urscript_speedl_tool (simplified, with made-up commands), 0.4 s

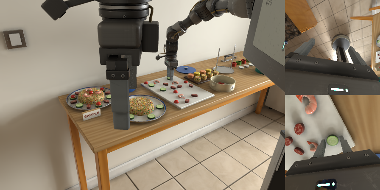R 185 576 1361, 1 100 0, -24 0 97, 46. L -23 163 301, 0 100 0, 5 0 100, 110. Camera 604, 0 46 89, 100 -1 0

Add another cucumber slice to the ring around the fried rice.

right: speedl(in_tool([0.000, 0.000, 0.007, 0.00, 0.00, 0.00]), a=5)
right: rq_move(163)
left: speedl(in_tool([0.000, 0.000, 0.000, 0.00, 0.00, 0.00]), a=5)
left: rq_move(0)
